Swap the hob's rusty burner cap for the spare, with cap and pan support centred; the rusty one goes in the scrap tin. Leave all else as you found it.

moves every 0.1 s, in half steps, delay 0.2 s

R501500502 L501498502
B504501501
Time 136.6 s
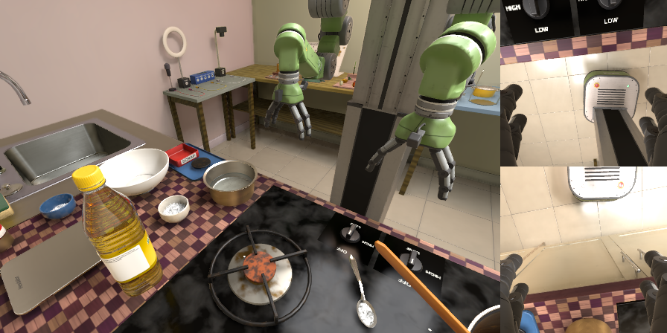C534 R529580427500600500568500427126t518426647i518574647m482574647r482426647e569545486 L588580355500600500432500573126t518574647i518426647m482426647r482574647e633543411

R501498502 B513505504
B525511507
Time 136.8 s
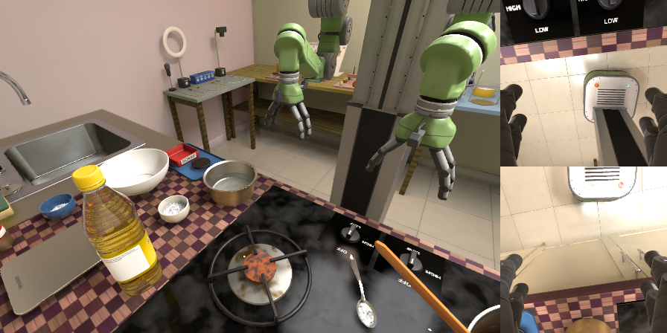C534 R529580426500600500569500427126t518426647i518574647m482574647r482426647e568545486 L588580355500600500432500573126t518574647i518426647m482426647r482574647e633543411

B536515510
B545518512
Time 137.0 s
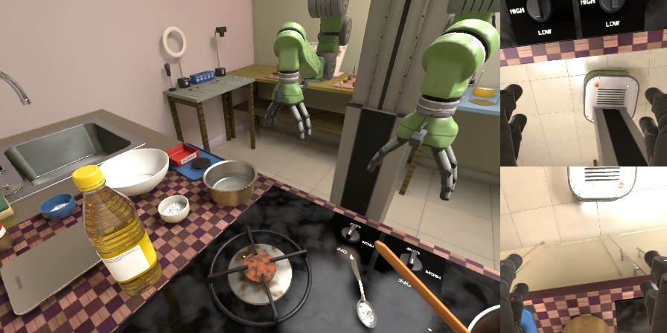C534 R528580422500600499569500428126t518426647i518574647m482574647r482426647e566545481 L587579351500600499431500572126t518574647i518426647m482426647r482574647e632543406

B549520514
B548520514
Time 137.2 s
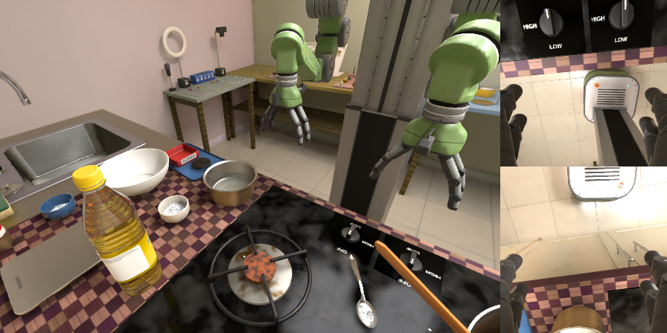C534 R524580410500600500571500429126t518426647i518574647m482574647r482426647e561545470 L585580340500600500429500571126t518574647i518426647m482426647r482574647e628543397

B544519513
B536515510
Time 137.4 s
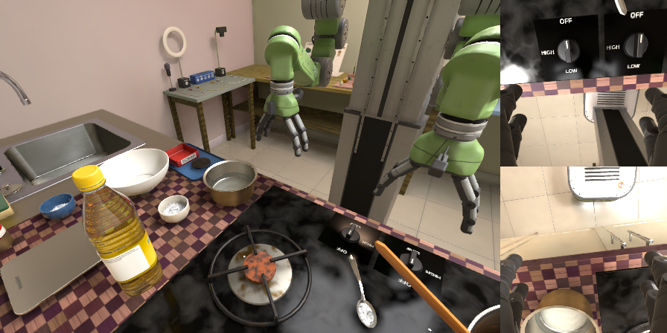C534 R519580395500600500572500431126t518426647i518574647m482574647r482426647e556545458 L582581327500600500428500569126t518574647i518426647m482426647r482574647e625543386

B526511507
B514506504
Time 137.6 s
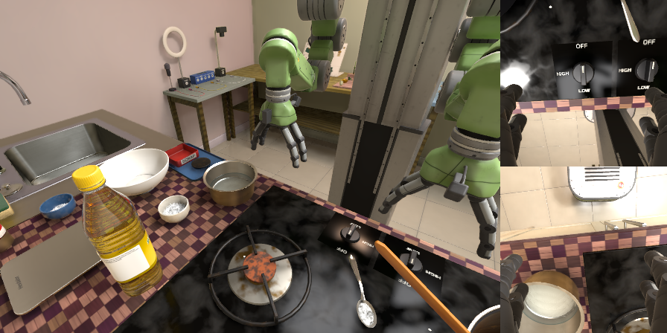C534 R517580385500600500573500432126t518426647i518574647m482574647r482426647e553545449 L580581317500600501427500568126t518574647i518426647m482426647r482574647e623543378

hold
hold
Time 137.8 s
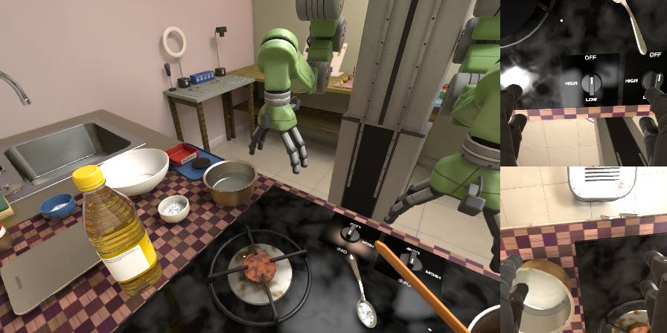C534 R516580381500600500574500433126t518426647i518574647m482574647r482426647e552545445 L580581314500600501426500568126t518574647i518426647m482426647r482574647e622543375

hold
hold
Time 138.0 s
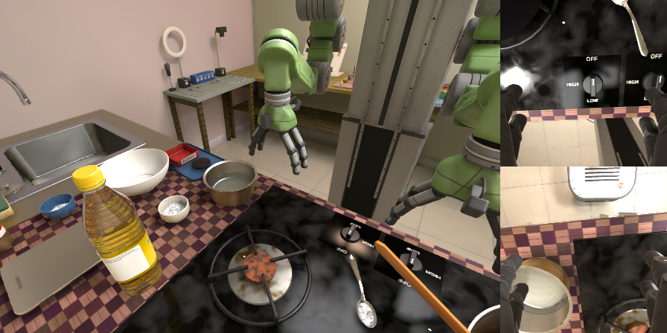C534 R517580382500600500574500433126t518426647i518574647m482574647r482426647e552545445 L581580315500600500426500568126t518574647i518426647m482426647r482574647e622543375

hold
hold
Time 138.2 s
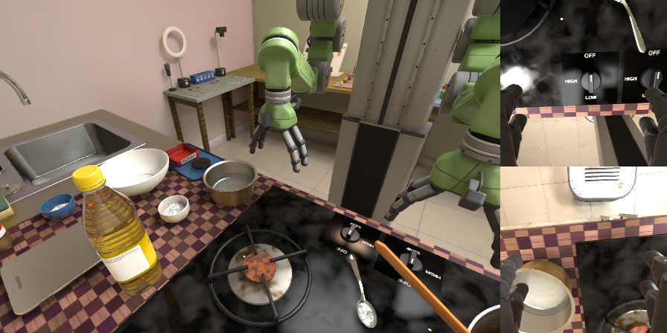C534 R517580383500600500574500432126t518426647i518574647m482574647r482426647e551545445 L581580316500600500426500568126t518574647i518426647m482426647r482574647e622543375

hold
hold
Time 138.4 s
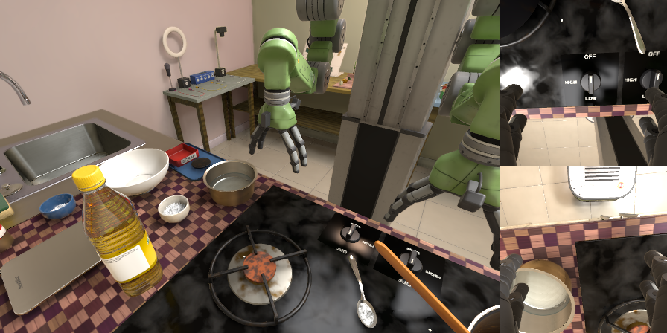C534 R516580382500600500574500432126t518426647i518574647m482574647r482426647e551545445 L580580315500600500426500568126t518574647i518426647m482426647r482574647e622543375

hold
hold
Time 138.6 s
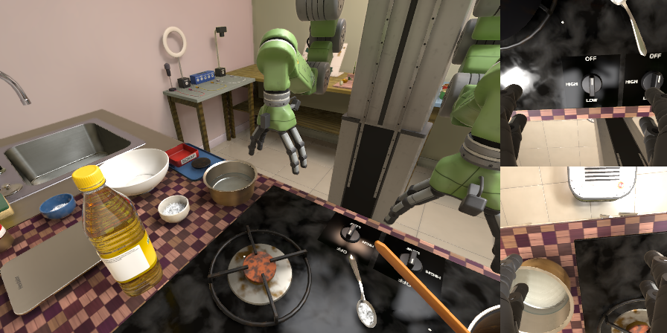C534 R516580381500600500574500432126t518426647i518574647m482574647r482426647e551545445 L580580314500600500426500568126t518574647i518426647m482426647r482574647e622543375

R499500498500492500500t500505500i500495500m500495500r500505500 L494500502500480500500t500494500i500506500m500506500r500494500
R495500494500484500500t500511500i500489500m500489500r500511500 L484502502500458500500t500489500i500511500m500511500r500489500
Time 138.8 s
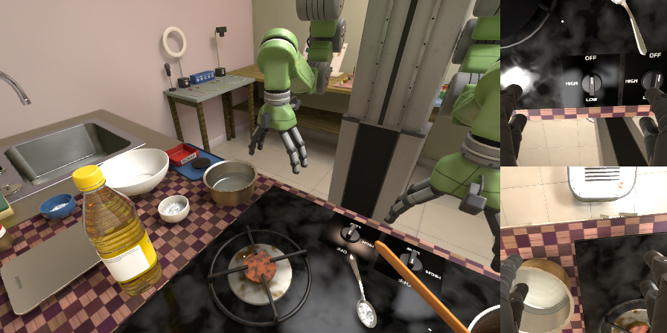C534 R516580382500600500574500432126t518426647i518574647m482574647r482426647e551545445 L580580315500600500426500568126t518574647i518426647m482426647r482574647e622543375

R491498489500480500500t500511500i500489500m500489500r500511500 L471504502499442498500t500489500i500512500m500512500r500488500
R488498484500478500500t500509499i500489499m500489499r500511499 L461506505500432497500t500491500i500511500m500511500r500489500
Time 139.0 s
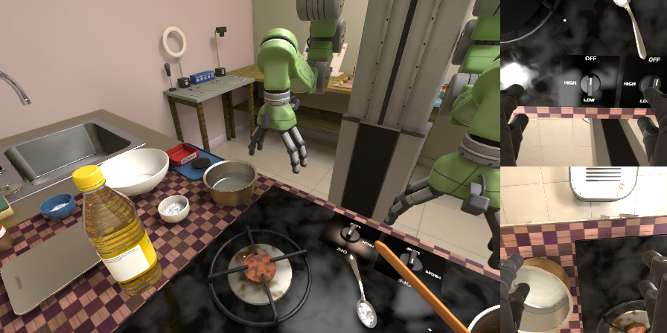C534 R516580381500600500578500437120t518432647i518568647m482568647r482432647e551545444 L579580315500600500417500555119t518567647i518433647m482433647r482567647e621544374

R484500479500478500500t500506500i500491500m500491500r500509500 L448506507500430500500t500494500i500511500m500511500r500489500
R482498476500476500500t500505500i500496500m500496500r500504500 L438508507499428498500t500495500i500511500m500511500r500489500
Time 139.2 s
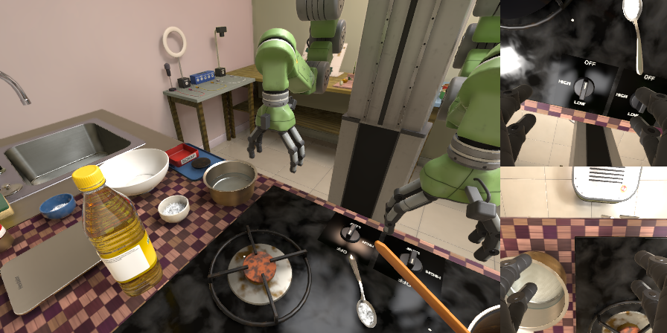C534 R514580379500600500583500444105t518439647i518560647m482560647r482440647e550544442 L574581316501600500405501532105t518561647i518440647m482440647r482560647e619546372

R478496471498476501500t500501500i500498500m500498500r500502500 L430508508499428498500t500495500i500511500m500511500r500489500
R473496465498476501500t500502501i500488500m500488500r500512500 L426510509497428500500t500493500i500511500m500511500r500489500
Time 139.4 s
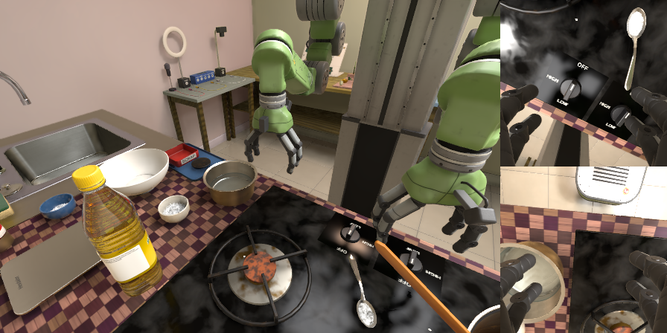C534 R512580377500600501588500452098t518442647i518556647m482556647r482444647e548544439 L568582316502600501400502505094t518557647i518447647m482447647r482553647e615546369

R474496462500476500500t500498500i500499500m500499500r500501500 L426510509498428501500t500492500i500511500m500511500r500489500
R475494464500476500500t500502500i500499500m500499500r500501500 L426510509498428501500t500491500i500512500m500512500r500489500
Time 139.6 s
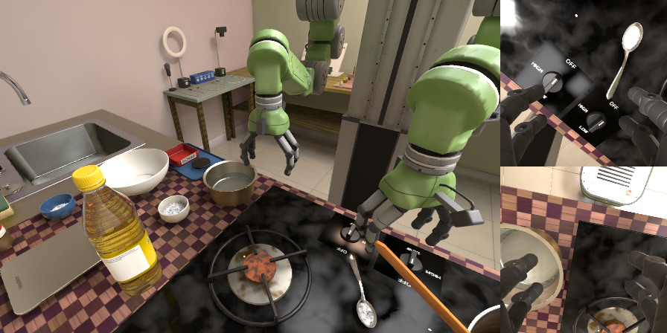C534 R509580373500600500592500460094t518443647i518553647m482553647r482447647e546543435 L559584317503600500402503478084t518553647i518453647m482453647r482547647e610547366

R478494469497478500500t500503500i500504500m500504500r500496500 L427508510499428498500t500491500i500512500m500512500r500488500
R481494475497478500500t500503500 L426508512499428498500t500491500i500512500m500512500r500488500
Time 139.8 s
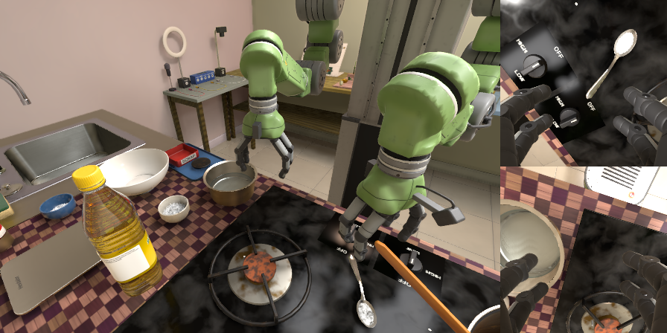C534 R506579368500600501595500469093t518443647i518552647m482552647r482448647e543541431 L551585318503600501412503452071t518548647i518460647m482460647r482540647e605548363

R484494479498476501500 L426510512497428500500t500492500i500512500m500512500r500488500e448500482
R488496484498476501500 L426510509496428501500t500489500i500506500m500506500r500494500e448496485
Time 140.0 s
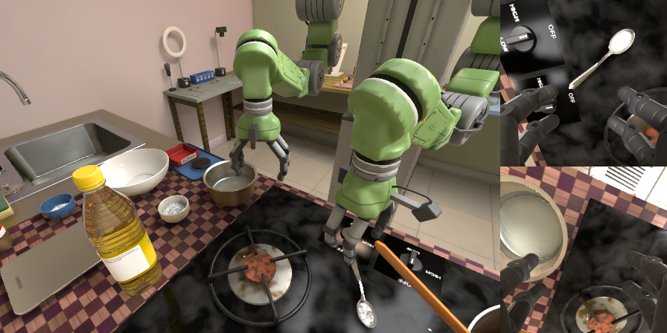C534 R504579365501600500597499477092t518445647i518553647m482553647r482447647e541541428 L542586319504600501428504430058t518542647i518468647m482468647r482533647e599549361

R493498490498480501500 L430508508496428501500t500488500i500506500m500506500r500494500
R496496495500484500500 L436508509497428500500t500487500e451494485
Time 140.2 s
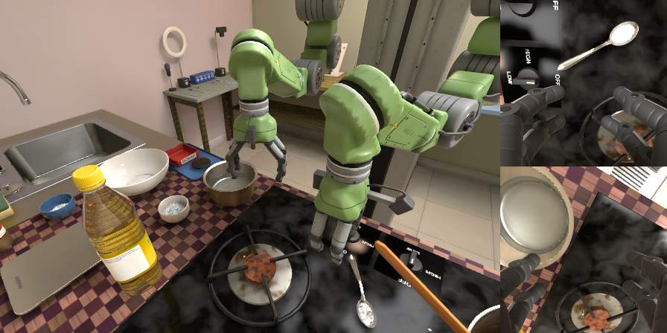C534 R502579363500600500599500486092t518446647i518553647m482553647r482447647e540540426 L534588319505600501450503413046t518536647i518474647m482474647r482527647e593548359

R499496498500490500500 L445506507497428500500t500497499i500508498m500508498r500492498e459484489
L456504506496430501500t500491497i500516495m500516495r500484495e468486494
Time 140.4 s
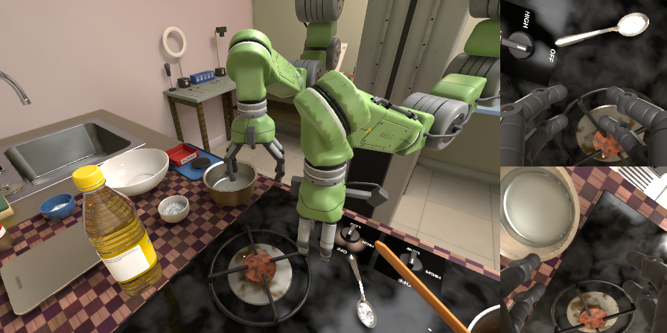C534 R502578362501600500600500493092t518446647i518554647m482554647r482446647e539539425 L526589320505600501475503403035t518527647i518476647m482476647r482524647e587547357

Re499500498 L471502505496438501500t500497500i500499500m500499500r500501500e475498494
L484500502498450501500
